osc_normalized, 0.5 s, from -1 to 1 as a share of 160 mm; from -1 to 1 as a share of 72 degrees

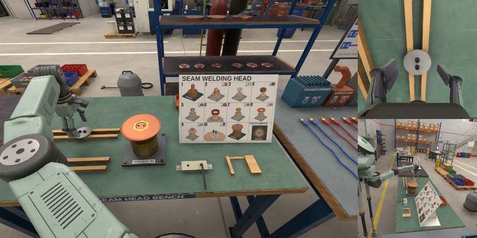R 780 416 60, 0 0 -100, 100 -3 0, 92. Base. Head -4 40. Camera 241 -5 537, 76 -5 -64, -6 -100 0

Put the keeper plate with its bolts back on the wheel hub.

[0.006, -0.006, -0.138, 0.000, 0.000, 0.000, -0.53, 0.000, 0.000, 0.000, 0.000, 0.000]
